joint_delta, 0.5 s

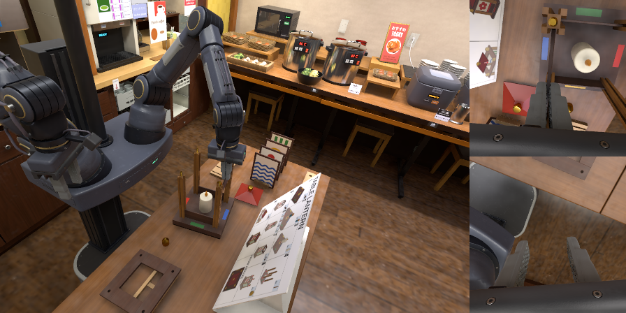R joints -1 -20 -3 129 -22 72 -21, 241 -282 312, 0 0 -100, 45 -89 -1, 42. L joints -15 40 10 95 -33 56 -35, 482 61 210, 6 2 -100, -98 -19 -7, 3. Torso joints 585. Base. Camera 733 -510 772, -30 74 -61, 89 45 11

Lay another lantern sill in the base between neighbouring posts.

R500499500500500501500500 L512572475531444396548497 B500500500
